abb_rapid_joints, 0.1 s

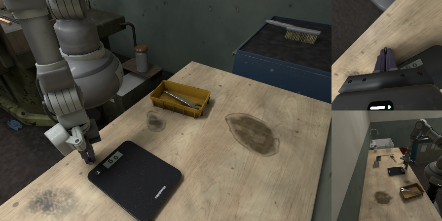R joints 88 51 3 121 -16 9 2, 61 -391 13, 0 0 -100, 95 30 0, 6. Torso joints 276. Camera 238 -812 528, 11 75 -65, 99 -15 -1
MoveAbsJ [88.3,50.7,3.2,120.7,-16.0,9.1,2.3], vmax, fine, tool0;
g_MoveTo 6.4;
Set_torso [275.5];

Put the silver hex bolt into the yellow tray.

MoveAbsJ [88.4,49.9,3.4,121.1,-16.0,9.5,2.2], vmax, fine, tool0;
g_MoveTo 0.2;
